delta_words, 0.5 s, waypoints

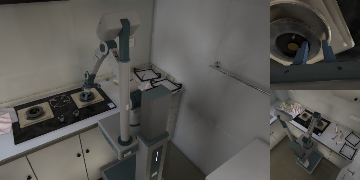R -397 959 1292, -26 97 -2, 6 -1 -100, 30. Base. Camera 996, 1 56 83, 100 -2 0

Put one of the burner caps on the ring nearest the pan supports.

R right 46 up 39 away 53 cw 6 open 24 B500500500
